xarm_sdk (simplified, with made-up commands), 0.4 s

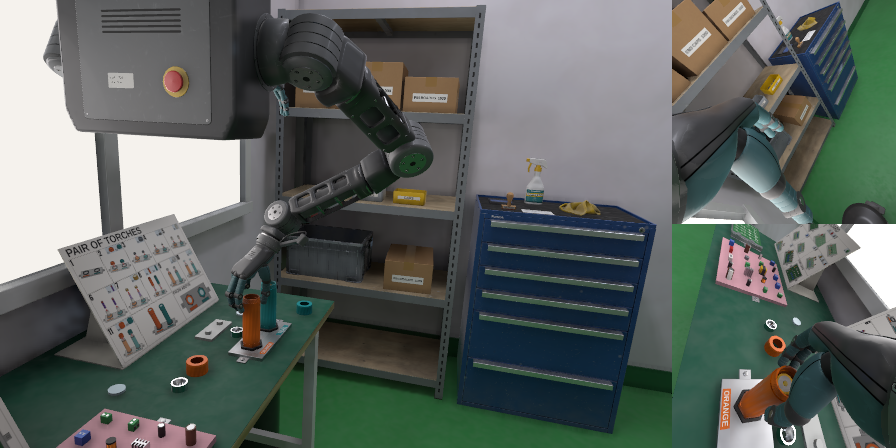R 185 -65 124, 1 0 -100, -86 52 -1, 54, tips 15 12 124, 24 81 125, 6 81 125, -10 40 66. L 680 99 589, 0 1 -100, -82 58 0, 96, tips 15 12 123, 21 -106 124, 4 -106 125, -13 -107 122. Base. Camera -742 -505 563, 94 24 -22, 26 -97 4
right.set_servo_cartesian([184.7, -64.7, 124.5, -179.5, 0.5, -121.0])
right.set_gripper_position(476)
right.move_thumb(15.1, 12.2, 124.4)
right.move_index(24.0, 81.1, 125.5)
right.move_middle(6.4, 80.8, 125.0)
right.move_ring(-10.2, 40.0, 65.6)
left.set_servo_cartesian([680.5, 98.7, 588.7, 179.8, 0.4, -125.4])
left.set_gripper_position(850)
left.move_thumb(15.1, 12.0, 123.1)
left.move_index(21.1, -105.7, 124.2)
left.move_middle(4.0, -106.2, 125.3)
left.move_ring(-12.5, -106.9, 121.5)
base.move(0.0, 0.0, 0.0)

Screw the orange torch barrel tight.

right.set_servo_cartesian([184.0, -65.8, 125.4, -179.9, -0.2, -71.9])
right.set_gripper_position(480)
right.move_thumb(15.0, 12.3, 124.4)
right.move_index(24.0, 81.0, 125.5)
right.move_middle(6.3, 81.7, 125.0)
right.move_ring(-10.2, 40.0, 65.7)
left.set_servo_cartesian([680.3, 98.8, 588.3, 179.8, 0.4, -125.4])
